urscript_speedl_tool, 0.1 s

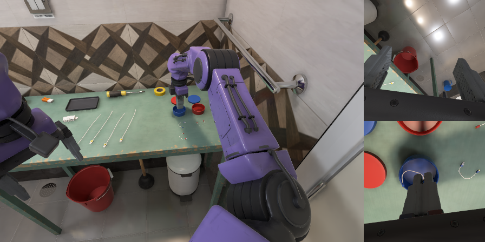R -10 556 687, 1 100 -1, 33 -1 -94, 3. L -255 320 192, 0 100 0, -62 0 -79, 94. Camera 608, 0 69 72, 100 0 0

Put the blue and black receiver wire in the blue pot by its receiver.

speedl(in_tool([0.000, 0.000, 0.043, 0.04, 0.01, -0.03]), a=5) # right
rq_move(243) # right
speedl(in_tool([0.000, 0.000, 0.000, 0.00, 0.00, 0.00]), a=5) # left
rq_move(0) # left
